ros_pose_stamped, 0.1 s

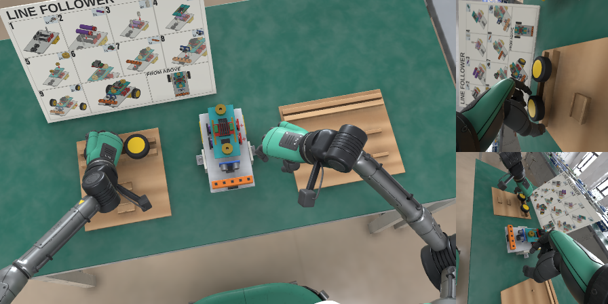R 438 -88 159, -2 1 -100, 64 77 -1, 17, tips 15 24 125, 15 70 126, 6 43 74, -10 40 66, -22 39 59. L 567 292 44, 29 50 -82, -86 50 0, 50, tips 15 -3 124, 15 -91 126, 6 -44 74, -10 -40 66, -21 -39 59. Base. Camera 171 58 1136, 30 -5 -95, -18 -98 0
right_pose: {position: {x: 0.4380, y: -0.0884, z: 0.1586}, orientation: {x: -0.338, y: -0.941, z: 0.001, w: 0.012}}
right_gripper: {position: 0.0172}
right_thumb: {thumb_x: 0.0150, thumb_y: 0.0243, thumb_z: 0.1245}
right_index: {index_x: 0.0153, index_y: 0.0699, index_z: 0.1256}
right_middle: {middle_x: 0.0064, middle_y: 0.0432, middle_z: 0.0744}
right_ring: {ring_x: -0.0100, ring_y: 0.0400, ring_z: 0.0658}
right_little: {little_x: -0.0217, little_y: 0.0395, little_z: 0.0590}
left_pose: {position: {x: 0.5665, y: 0.2921, z: 0.0442}, orientation: {x: -0.476, y: 0.827, z: 0.150, w: 0.260}}
left_gripper: {position: 0.0496}
left_thumb: {thumb_x: 0.0151, thumb_y: -0.0027, thumb_z: 0.1242}
left_index: {index_x: 0.0150, index_y: -0.0910, index_z: 0.1256}
left_middle: {middle_x: 0.0064, middle_y: -0.0436, middle_z: 0.0741}
left_ring: {ring_x: -0.0098, ring_y: -0.0402, ring_z: 0.0658}
left_little: {little_x: -0.0213, little_y: -0.0393, little_z: 0.0595}
base: {forward: 0.0000, left: 0.0000, turn_left: 0.000}

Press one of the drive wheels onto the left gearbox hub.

right_pose: {position: {x: 0.4376, y: -0.0887, z: 0.1590}, orientation: {x: -0.338, y: -0.941, z: 0.001, w: 0.012}}
right_gripper: {position: 0.0173}
right_thumb: {thumb_x: 0.0154, thumb_y: 0.0249, thumb_z: 0.1245}
right_index: {index_x: 0.0150, index_y: 0.0698, index_z: 0.1255}
right_middle: {middle_x: 0.0063, middle_y: 0.0432, middle_z: 0.0745}
right_ring: {ring_x: -0.0100, ring_y: 0.0400, ring_z: 0.0652}
right_little: {little_x: -0.0213, little_y: 0.0394, little_z: 0.0586}
left_pose: {position: {x: 0.5661, y: 0.2920, z: 0.0443}, orientation: {x: -0.476, y: 0.827, z: 0.150, w: 0.260}}
left_gripper: {position: 0.0481}
left_thumb: {thumb_x: 0.0151, thumb_y: -0.0047, thumb_z: 0.1242}
left_index: {index_x: 0.0150, index_y: -0.0894, index_z: 0.1256}
left_ring: {ring_x: -0.0099, ring_y: -0.0403, ring_z: 0.0665}
left_little: {little_x: -0.0208, little_y: -0.0391, little_z: 0.0595}
base: {forward: -0.0001, left: 0.0000, turn_left: 0.000}
